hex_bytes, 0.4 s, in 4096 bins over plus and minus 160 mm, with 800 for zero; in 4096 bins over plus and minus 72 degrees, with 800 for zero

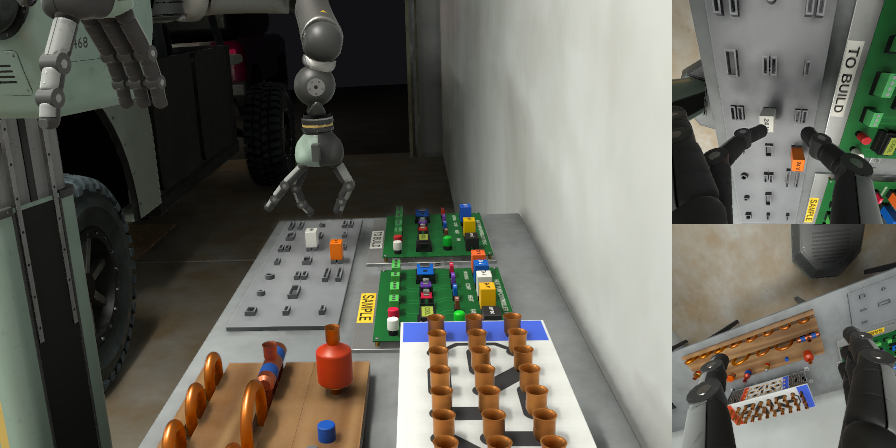R -252 74 788, 0 100 0, 37 0 93, 126, tips 0 -75 145, 23 74 147, 0 74 147, -23 74 147. L -46 358 1404, 0 100 0, 99 0 -11, 38, tips 0 29 145, 23 -102 129, 0 -27 146, -23 -102 129. Base. Camera 448, -2 27 96, 100 6 0

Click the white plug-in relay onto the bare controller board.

8008008008008008000008008008008008008008008008008008008007996F48B07F98017F9B22800800800800800800800800800800800800800800800
